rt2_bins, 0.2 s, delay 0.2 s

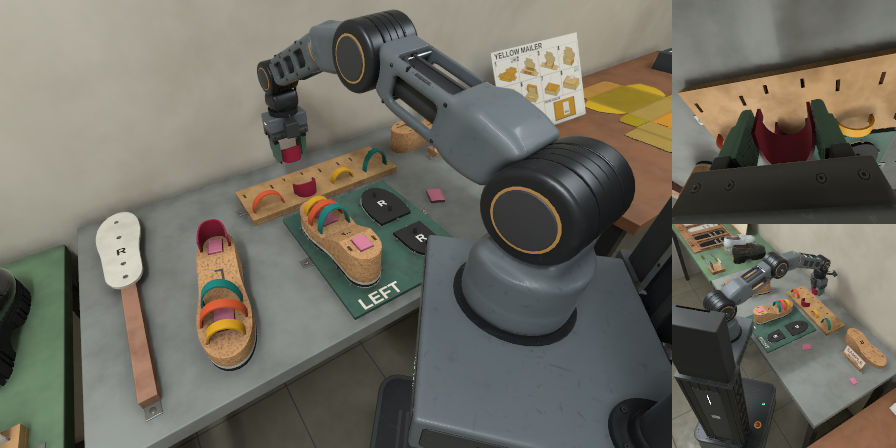R 536 -396 97, 0 1 -100, -72 -69 0, 55. Base. Camera 203 361 555, 21 -72 -66, -97 -24 -5

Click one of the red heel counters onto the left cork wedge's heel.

0 128 128 128 128 128 128 137 128 128 128
